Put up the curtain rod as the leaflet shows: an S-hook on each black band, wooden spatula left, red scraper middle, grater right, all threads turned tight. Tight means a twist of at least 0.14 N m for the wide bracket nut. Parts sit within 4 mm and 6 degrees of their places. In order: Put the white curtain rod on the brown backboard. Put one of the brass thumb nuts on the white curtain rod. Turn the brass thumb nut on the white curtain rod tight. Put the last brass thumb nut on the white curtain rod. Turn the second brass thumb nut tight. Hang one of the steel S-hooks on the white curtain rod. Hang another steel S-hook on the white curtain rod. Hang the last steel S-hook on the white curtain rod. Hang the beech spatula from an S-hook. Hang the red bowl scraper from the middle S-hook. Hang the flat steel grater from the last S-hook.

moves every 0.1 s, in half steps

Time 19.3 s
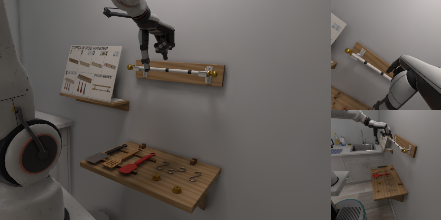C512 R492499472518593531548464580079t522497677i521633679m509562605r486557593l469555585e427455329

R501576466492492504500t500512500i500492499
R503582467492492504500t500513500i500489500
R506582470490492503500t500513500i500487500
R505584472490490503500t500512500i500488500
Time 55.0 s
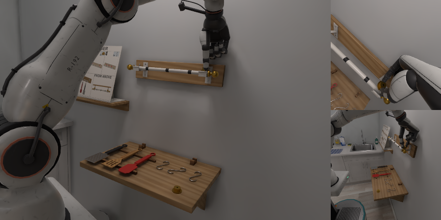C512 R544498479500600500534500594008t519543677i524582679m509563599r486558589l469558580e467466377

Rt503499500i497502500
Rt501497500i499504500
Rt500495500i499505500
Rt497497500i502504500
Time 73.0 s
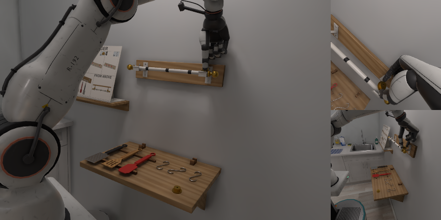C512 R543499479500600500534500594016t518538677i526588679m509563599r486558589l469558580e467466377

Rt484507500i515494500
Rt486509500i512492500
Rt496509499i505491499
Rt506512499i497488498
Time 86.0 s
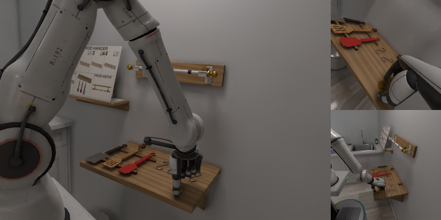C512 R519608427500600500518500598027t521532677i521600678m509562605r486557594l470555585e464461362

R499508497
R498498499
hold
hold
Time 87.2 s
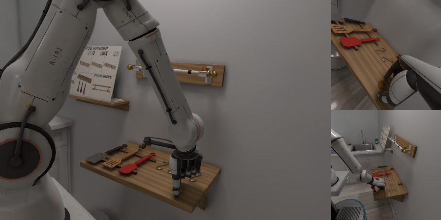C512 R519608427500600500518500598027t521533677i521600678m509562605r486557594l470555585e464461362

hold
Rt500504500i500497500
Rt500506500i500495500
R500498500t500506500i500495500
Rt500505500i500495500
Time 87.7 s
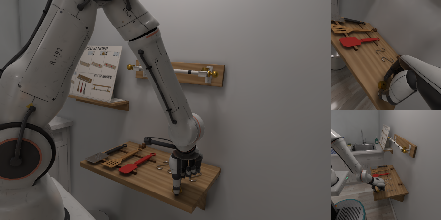C512 R519608427500600500518500598020t521538677i522596678m509562605r486557594l470555585e464461362

Rt500505500i500495500
Rt500505500i500494500
Rt500505500i500494500
Rt500505500i500494500
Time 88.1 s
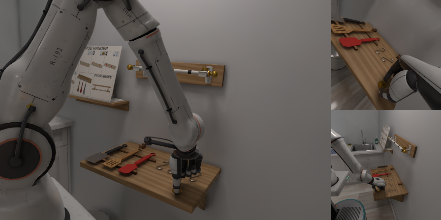C512 R519608427500600500518500598010t522544677i522590678m509562605r486557594l470555585e464461362

Rt500505500i500494500
Rt500502499i500498499
R501500498t500507498i501493498m500500499r500500499l500500499
Rt501512496i502488496m500499495r500500496l501500496
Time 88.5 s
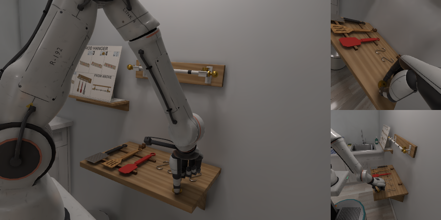C512 R519608427500600500518500598007t522546677i522587678m509562605r486557593l470555584e464461362

Rt501516495i502485495r500500496
Rm500500495r500500496l501501496
Ri502485496m500500495r500500496l501501496
Rr500500496
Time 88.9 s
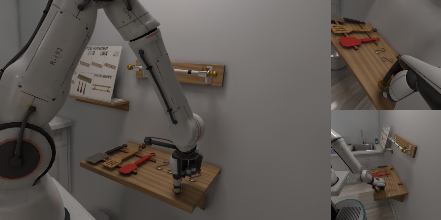C512 R519608427500600500518500598006t522547676i522586678m509561598r486557587l470556578e464461362

Rm500500496r500501496l500501497
Ri503485495m500500496r500501496l500501497
hold
R498496499m500500496r499501497l500501497
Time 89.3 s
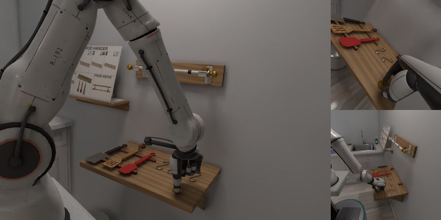C512 R519608427500600500518500598006t522547676i523586678m509561593r486558583l470558575e464461362

R494478500
R488456504m500501497r499502498l500501498
R475428512
R461410520499502502500m500502498r500502498l500501499
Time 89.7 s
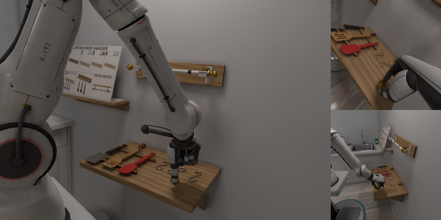C512 R515597429501600500519500598006t522547676i523586678m509563590r486560580l469559573e456457358

R453402526499504502500
R449404531
R448406535499502502500
R448406539499504502500
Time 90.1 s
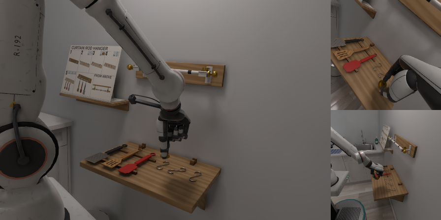C512 R505576436500600500521500598007t522547676i523586678m509564589r486560579l469560572e439454348

R452408543
R453408545499502502500
R451410549501502503500
R451410551501504503500
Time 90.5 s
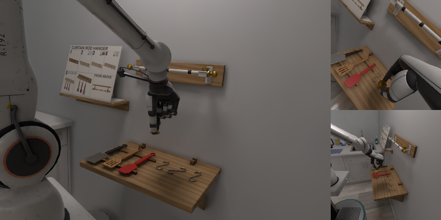C512 R494557447500600500524500597007t522547676i523586678m509564589r486560579l469560572e430454340

R453412551
R456414555500502500500
R457416557500504500500
R456416559501504503500
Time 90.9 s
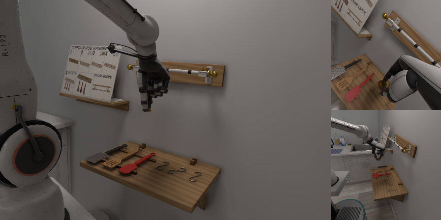C512 R484539459501600499527501596007t522547676i523586678m509564589r486560579l469560572e429454337

R458416562
R461418565501502503500
R463420570502504501500
R465424570
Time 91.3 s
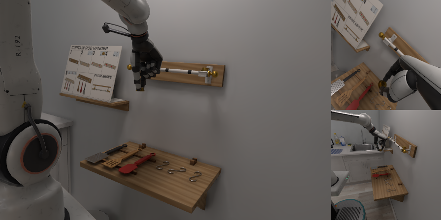C512 R475521474500600499529501596007t522547676i523586678m509564589r486560579l469560572e433453342

R467424571502502501500
R470424574502502501500
R473428578501504503500
R476432581
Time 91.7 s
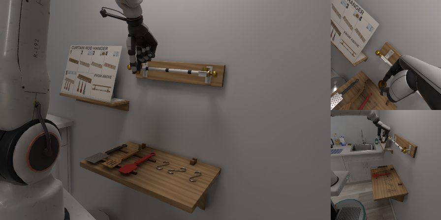C512 R469506491500600499531501595007t522547676i523586678m509564589r486560579l469560572e437454356

R481438586502502501500
R486444588503502499500t502515496
R496456585502504501500
R506466582
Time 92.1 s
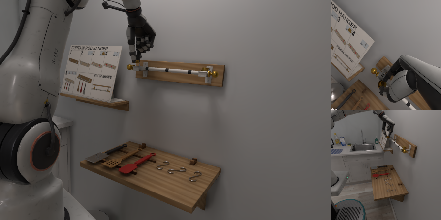C512 R466495510500600499533502594007t522547676i523586678m509564589r486560579l469560572e440460377

R513480574
R517494556
R515500535
R511498512503502499500
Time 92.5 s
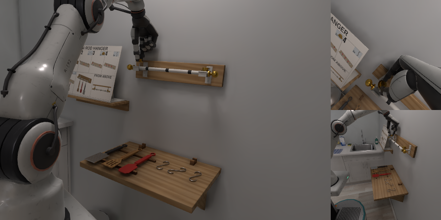C512 R469494522500600499533501594007t522547676i523586678m509564589r486560579l469560572e444470395

hold
hold
hold
R501498496502500501500
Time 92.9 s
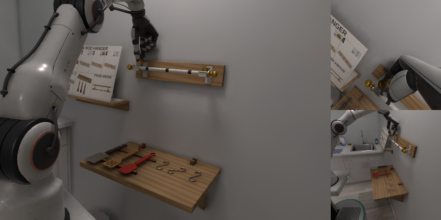C512 R469494522500600499534501594007t522547676i523586678m509564589r486560579l469560572e444470395

R499498496
R499500496
R499504496
R500506494
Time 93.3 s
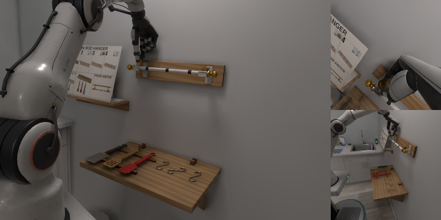C512 R469495522499600500534500594007t522547676i523586678m509564589r486560579l469560572e444469394

R500506494
R501506496
R501506498
R499506496
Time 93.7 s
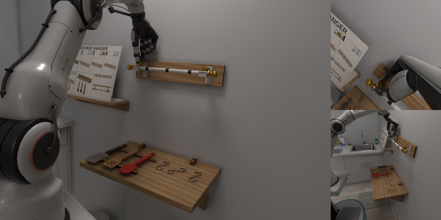C512 R469496521499600500534500594007t522546676i523586678m509564589r486560579l469560572e444468393

R499508496
R501496496
hold
hold
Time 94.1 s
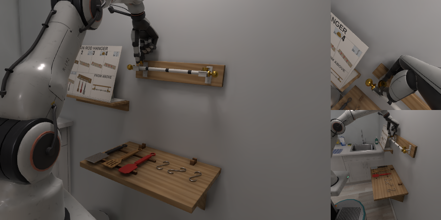C512 R469496521499600500534500594007t522547676i523586678m509564589r486560579l469560572e444468393

R499498496
hold
hold
hold
hold
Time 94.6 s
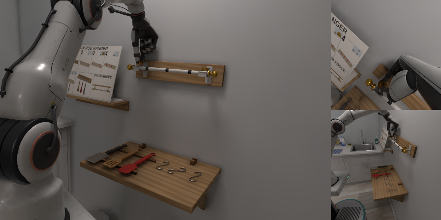C512 R469496521500600500534500594007t522547676i523586678m509564589r486560579l469560572e444468393

R499500496
hold
hold
R501502496
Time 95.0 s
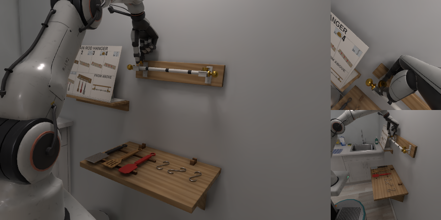C512 R469496521500600500534500594007t522547676i523586678m509564589r486560579l469560572e443468393

R499500496
R499496496
R502498494
R499496496
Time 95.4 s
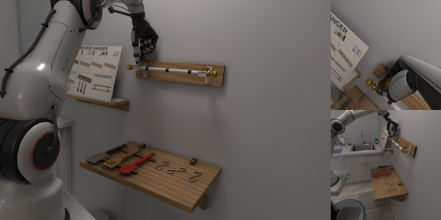C512 R469496521500600500534500594007t522547676i523586678m509564589r486560579l469560572e444468392

R497492497
R499494497
R501500496
hold
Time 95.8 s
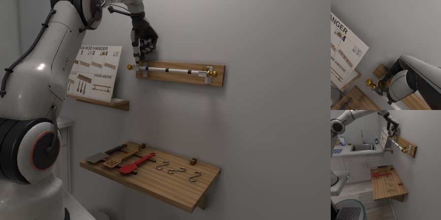C512 R469496521500600500534500594007t522547676i523586678m509564589r486560579l469560572e443468393

R501500496
R501502496
R499502496
R499502497
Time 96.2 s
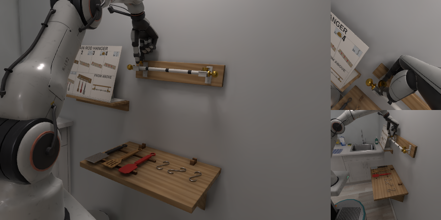C512 R469496521500600500534500594007t522547676i523586678m509564589r486560579l469560572e443468392

R500498500
R503498499
R503498497
R504494495
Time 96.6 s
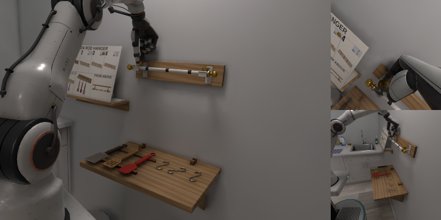C512 R469496522500600500534500594007t522547676i523586678m509564589r486560579l469560572e444469393

R504496495
R500496494
R499494491
hold
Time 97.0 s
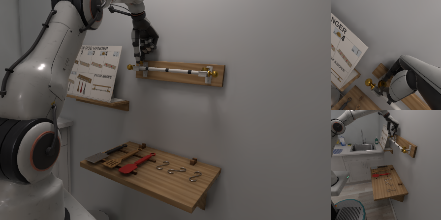C512 R469496521499600500534500594007t522547676i523586678m509564589r486560579l469560572e444468393

R500498494
hold
R499500497
R499500497
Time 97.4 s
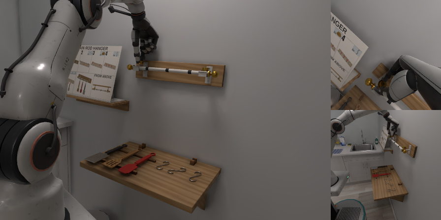C512 R469496521499600500534500594007t522547676i523586678m509564589r486560579l469560572e444468392

R499502496
R499502496
R501500496
R501500496
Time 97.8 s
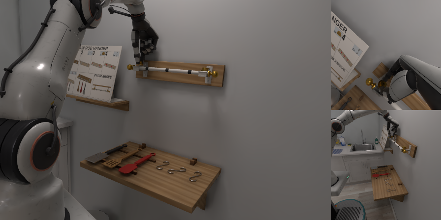C512 R469497521500600500534500594007t522547676i523586678m509564589r486560579l469560572e443468392

R501502496
hold
R499500496
R499502496
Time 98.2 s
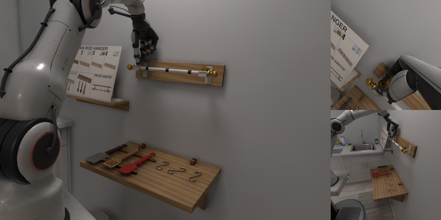C512 R469498521499600500534500594007t522547676i523586678m509564589r486560579l469560572e443468392

hold
R499502496
R501504496498500499500
R501504496
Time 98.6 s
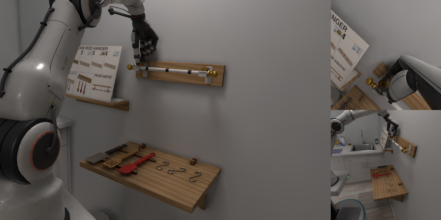C512 R469498521500600500534500594007t523547676i523587678m509564589r486560579l469560572e443467391

hold
R501504496500500500500
hold
R501502496
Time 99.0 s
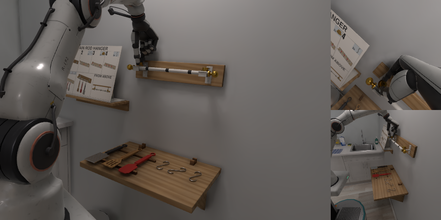C512 R469498521500600500534500594007t522547676i523586678m509564589r486560579l469560572e443467392

hold
R501498496500500500500
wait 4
Rt501513496i502487496m500500501r500500501l500500501
Rt500500499i500500499m500500503r500499502l500499502
Rt499495500i500505500m500499504r500499503l501499503
R499498496t495496500i505504500m500499504r500499503
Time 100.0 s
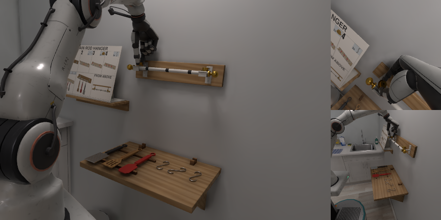C512 R469498521500600500534500594011t522544676i523589678m509563592r486559582l469559575e443468392

Rt488500500i511500500m500500503r500500503l501500502
Rt484506500i514494500m500500502l500500502
Rt486508500i512492500m500500502r500500502
Rt496510500i505492500m500500502r500499502l500499502
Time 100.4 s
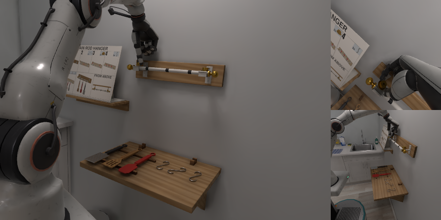C512 R469498521500600500534500594003t504549677i540584678m509563595r486559585l469558577e443468392

Rt506512499i497489498
Rt512515498i493485496m500500501l501500501
Rt513509499i493488496m500500501r500500501
Rt513508499i494489496l501500501
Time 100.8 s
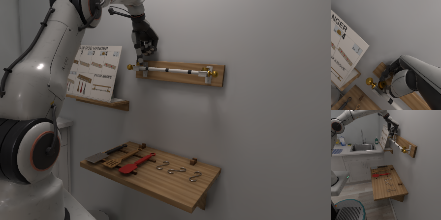C512 R469498521500600500534500594000t508553677i537580679m509563597r486559587l469558578e443468392

Rt513509498i494489495m500500501
Rt514510497i494489495r500500501
Rt514511496i493488494
Rt515512496i493487495
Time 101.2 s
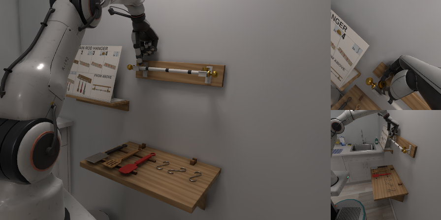C512 R469498521500600500534500594003t513549677i532584678m509563597r486559588l470558579e443468392

Rt514514495i493486494m500500501
Rt513516495i494485495
Rt512517495
Rt505500500i497500500
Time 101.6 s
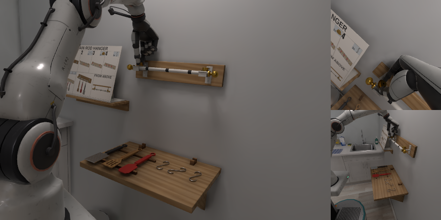C512 R469498521500600500534500594007t523546677i522587679m509563598r486559588l470558579e443467391

Rt503498499i500502499
Rt502496499i500504499
Rt498497499i502503499
Rt491500500i509500500
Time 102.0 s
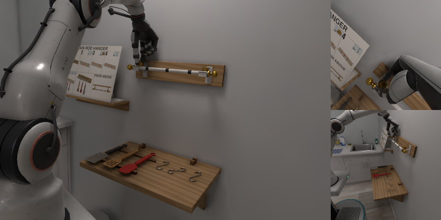C512 R469498521500600500534500594013t522542676i524591678m509563598r486559588l470558579e443467392

Rt484505500i515496500
Rt483508500i515492500
Rt490509500i508492500
Rt501511500i500490499
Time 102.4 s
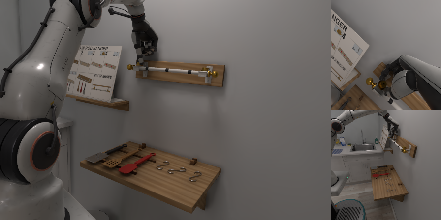C512 R469498521500600500534500594001t504551677i540582678m509563598r486559588l470558579e443468392

Rt510514499i494486497
Rt512514497i492485495
Rt514509498i494488496
Ri494488495
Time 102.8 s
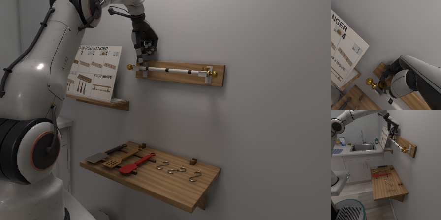C512 R469498521500600500534500594000t509552677i537581679m509563598r486559588l470558579e443468392

Rt514510497i494488495
Rt513511496i493488494
Rt513513495i492487494
Rt513514495i493486494
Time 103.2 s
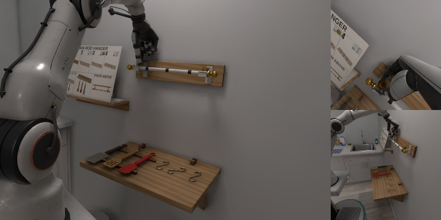C512 R469498521500600500534500594005t516548677i529585678m509563598r486559588l470558579e443467391

Rt512516495i494485495
Rt511517495
Ri499484495
Rt502499500i498501500
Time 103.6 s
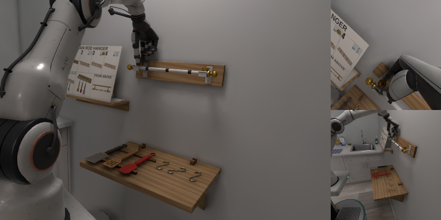C512 R469498521500600500534500594007t523547677i522586678m509563598r486559588l470558579e443467391

Rt502496499i499504500
Rt500496499
Rt494498500i506502500
R501498496t486502500i513499500
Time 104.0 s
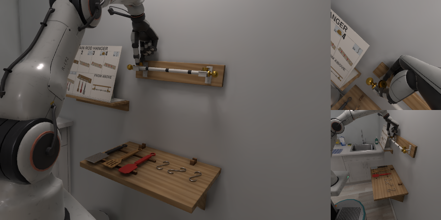C512 R469498521500600500534500594013t520543677i526590679m509563598r486559588l470558579e443467392

Rt483507500i516494500
Rt487509500i512492500
Rt496510500i503491499
Rt507512499i496488497
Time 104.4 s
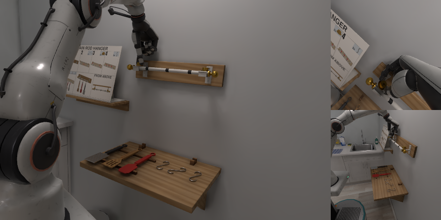C512 R469498521500600500534500594000t505553677i539581678m509563598r486559588l470558579e443468392

Rt512514497i493485495
Rt514509498i494488496
Ri494489496
Rt513509498i493489495
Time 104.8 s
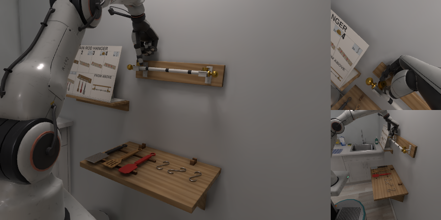C512 R469498521500600500534500594000t509552677i537581678m509563598r486559588l470558579e443468392

Rt514510497i493489495
Rt515512496i493488494
Rt515513496i493487495
Rt515515495i494486495
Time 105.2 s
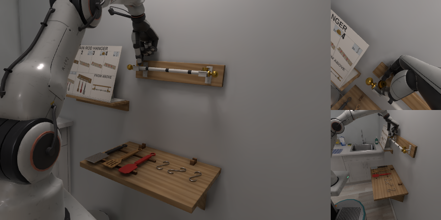C512 R469498521500600500534500594006t515547677i528586679m509563598r486559588l470558579e443467391

Rt514516495i495484495
hold
Rt504500499i497500499
Rt502497499i499503499
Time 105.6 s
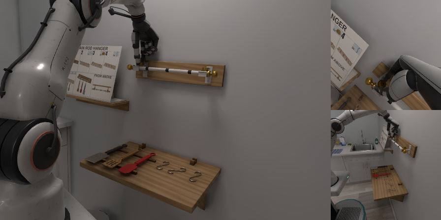C512 R470498521500600500534500594009t523545677i522588678m509563598r486559588l470558579e443467391

Rt501496499i500504499
Rt497498500i504503500
Rt489500500i510500500
Rt483505500i515495500
